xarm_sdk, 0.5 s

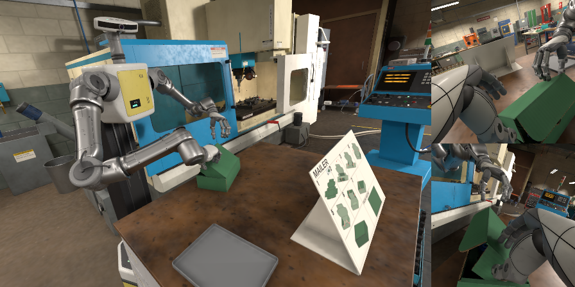R 530 -119 986, -21 43 -88, 34 87 35, 40, tips 14 23 134, 25 80 136, 6 78 135, -12 80 131. L 511 101 1040, 8 -44 -90, -87 42 -28, 65, tips 12 -10 134, 25 -91 135, 7 -92 135, -12 -92 131. Base. Camera 867 -887 1404, -33 87 -36, 94 32 -9
right.set_servo_cartesian([530.0, -118.5, 986.4, 158.3, -19.4, 166.2])
right.set_gripper_position(327)
right.move_thumb(14.0, 22.9, 134.0)
right.move_index(24.6, 79.8, 136.0)
right.move_middle(6.3, 78.3, 135.5)
right.move_ring(-11.5, 79.5, 131.1)
left.set_servo_cartesian([511.1, 101.1, 1040.0, -162.7, -20.3, -121.8])
left.set_gripper_position(533)
left.move_thumb(12.0, -10.3, 133.9)
left.move_index(25.2, -91.4, 135.0)
left.move_middle(6.6, -91.7, 134.9)
left.move_ring(-11.7, -92.0, 131.3)
base.move(0.0, 0.0, 0.0)

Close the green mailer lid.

right.set_servo_cartesian([532.0, -121.6, 990.0, 165.0, -11.6, 168.2])
right.set_gripper_position(314)
right.move_thumb(14.2, 22.8, 134.0)
right.move_index(25.6, 75.5, 134.9)
right.move_middle(6.2, 78.6, 135.7)
right.move_ring(-11.5, 79.0, 131.1)
left.set_servo_cartesian([500.6, 93.9, 1047.0, -164.9, -6.6, -104.5])
left.set_gripper_position(535)
left.move_thumb(12.0, -10.7, 133.8)
left.move_index(25.2, -91.6, 135.0)
left.move_middle(6.6, -91.9, 134.9)
left.move_ring(-11.7, -92.1, 131.3)
